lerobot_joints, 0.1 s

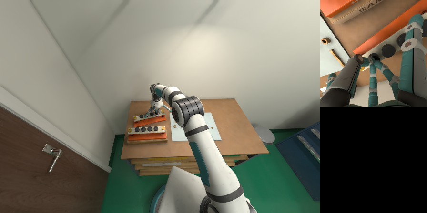R joints -43 61 61 0 58 4, 564 477 961, 0 0 -100, 78 63 0, 2, tips 0 -7 143, 107 -35 134, 6 6 144, -7 8 144, -109 -35 133. Torso joints 796. Base. Camera 14 220 1738, 60 25 -76, 39 -92 0
{"j1.pos": -43.3, "j2.pos": 61.4, "j3.pos": 60.8, "j4.pos": 0.1, "j5.pos": 57.8, "j6.pos": 4.2, "grip.pos": 1, "thumb_x.pos": 0.0, "thumb_y.pos": -7.4, "thumb_z.pos": 143.0, "index_x.pos": 107.0, "index_y.pos": -34.9, "index_z.pos": 134.4, "middle_x.pos": 6.0, "middle_y.pos": 6.2, "middle_z.pos": 144.3, "ring_x.pos": -7.3, "ring_y.pos": 7.7, "ring_z.pos": 144.4, "little_x.pos": -108.6, "little_y.pos": -35.4, "little_z.pos": 132.7, "t1.pos": 796.0, "forward.pos": 0.0, "left.pos": 0.0, "turn_left.pos": 0.0}

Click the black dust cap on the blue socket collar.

{"j1.pos": -43.3, "j2.pos": 62.4, "j3.pos": 60.3, "j4.pos": 0.1, "j5.pos": 57.3, "j6.pos": 4.2, "grip.pos": 7, "thumb_x.pos": 0.0, "thumb_y.pos": -13.7, "thumb_z.pos": 146.8, "index_x.pos": 110.1, "index_y.pos": -36.2, "index_z.pos": 131.5, "middle_x.pos": 7.7, "middle_y.pos": 11.4, "middle_z.pos": 147.1, "ring_x.pos": -8.3, "ring_y.pos": 11.4, "ring_z.pos": 146.1, "little_x.pos": -112.8, "little_y.pos": -36.7, "little_z.pos": 128.9, "t1.pos": 795.9, "forward.pos": 0.0, "left.pos": 0.0, "turn_left.pos": 0.0}
